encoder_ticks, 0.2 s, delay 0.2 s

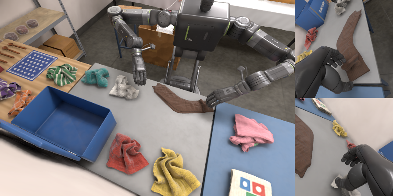R joints 35 88 -30 135 56 -37 32, 452 -271 878, 32 10 -94, 83 44 33, 45, tips 15 17 124, 21 77 126, 4 77 126, -13 77 122, -27 80 110. L joints 88 56 -77 107 102 -62 -28, 478 159 852, 0 0 -100, -26 97 0, 55, tips 14 -12 125, 21 -82 125, 4 -82 126, -13 -82 122, -28 -85 109. Torso joints 182. Base. Camera 964 -108 1514, -53 -14 -84, -25 97 0
2450,3051,1702,3578,2682,1623,2417,45,15,17,124,21,77,126,4,77,126,-13,77,122,-27,80,110,3052,2680,1178,3261,3204,1337,1727,55,14,-12,125,21,-82,125,4,-82,126,-13,-82,122,-28,-85,109,182,0,0,2048

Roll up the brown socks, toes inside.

2572,2954,1619,3582,2894,1526,2169,45,15,16,124,21,76,126,4,77,126,-13,77,122,-27,80,110,3053,2680,1178,3261,3204,1337,1728,55,15,-11,125,21,-82,125,4,-82,126,-12,-83,122,-28,-85,109,181,0,0,2048
